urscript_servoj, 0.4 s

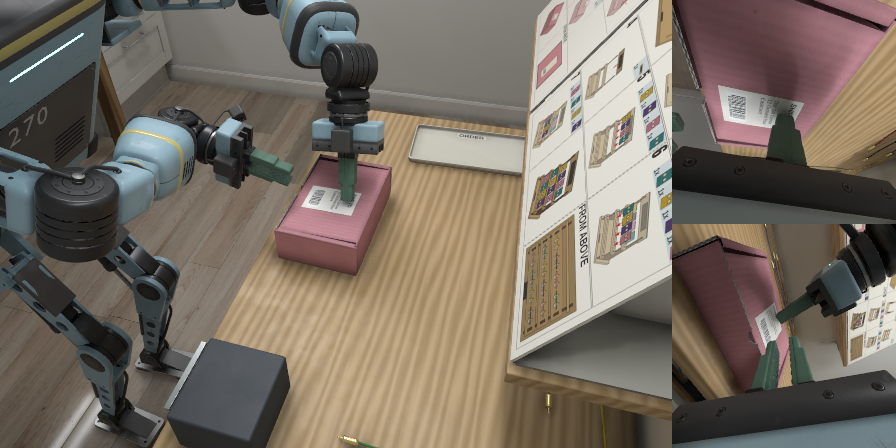R joints 105 5 -106 107 1 -103 17, 539 41 107, 98 -1 -21, 21 -1 98, 14. L joints 122 17 -106 62 116 -60 -50, 650 48 85, 11 -40 -91, 99 5 10, 0. Torso joints 414. Base. Camera 879 -624 682, -26 68 -69, 95 32 -3
servoj([1.8405, 0.0816, -1.8521, 1.8725, 0.0120, -1.7991, 0.2888]) # right
rq_move(222) # right
servoj([2.1225, 0.2954, -1.8427, 1.0895, 2.0252, -1.0422, -0.8712]) # left
rq_move(255) # left
set_torso([0.414])
set_base([0.000, 0.000, 0.0000])

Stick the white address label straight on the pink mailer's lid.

servoj([1.8880, 0.2718, -1.8788, 2.0956, -0.0022, -1.8304, 0.3011]) # right
servoj([2.1391, 0.3524, -1.8610, 1.2367, 1.9837, -0.9937, -0.7835]) # left
set_base([0.000, 0.000, 0.0001])
